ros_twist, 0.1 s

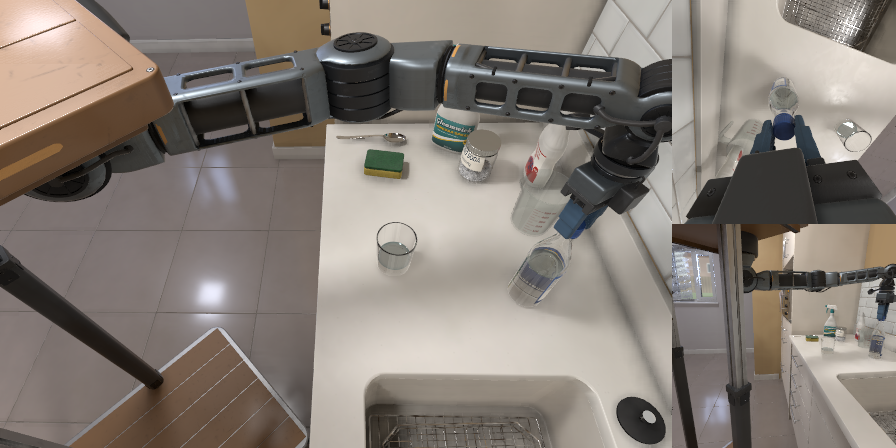R 819 -515 543, 0 -1 -100, -96 29 0, 30. Camera 302 -538 1051, 40 45 -80, 72 -69 -3

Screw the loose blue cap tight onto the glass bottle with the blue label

twist: {linear: {x: -0.006, y: 0.009, z: -0.029}, angular: {x: -0.03, y: -0.06, z: -1.98}}
gripper: {position: 0.000}
